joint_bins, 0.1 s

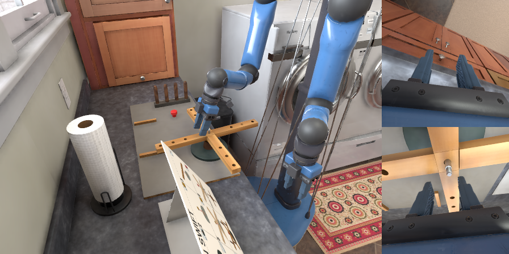R joints -38 16 98 -11 -97 30, 500 64 121, 34 3 -94, -10 100 0, 46. L joints 43 -9 120 0 -109 -30, 302 422 69, 4 3 -100, -22 98 3, 45. Torso joints 825. Base. Camera 753 826 683, -22 -79 -56, -95 30 -4

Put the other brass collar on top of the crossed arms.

140 123 138 137 124 106 126 128 128 128 128 128 128 122 128 128 128 128
